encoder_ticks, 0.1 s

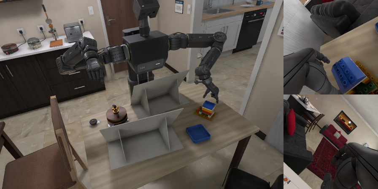R joints 116 95 -79 128 79 -73 36, 433 -368 449, 34 0 -94, 94 0 34, 13, tips 14 22 91, 14 57 92, 5 37 62, -8 34 55, -18 33 50. L joints 88 73 -116 133 32 -72 101, 419 289 118, -2 -3 -100, -91 -42 4, 55, tips 12 7 104, 13 -85 105, 5 -36 62, -8 -34 56, -18 -33 50. Torso joints 724. Base. Camera 1094 -417 817, -78 26 -57, 38 92 -8
3364,3123,1148,3508,2948,1220,2452,13,14,22,91,14,57,92,5,37,62,-8,34,55,-18,33,50,3046,2878,725,3561,2414,1226,3201,55,12,7,104,13,-85,105,5,-36,62,-8,-34,56,-18,-33,50,724,0,0,2048

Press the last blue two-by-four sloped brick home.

3364,3123,1148,3507,2947,1220,2452,13,14,22,91,14,57,92,5,37,63,-8,34,56,-18,33,50,3090,2910,739,3562,2554,1263,3041,55,12,8,104,13,-85,105,5,-36,62,-8,-34,56,-18,-33,50,724,0,0,2048
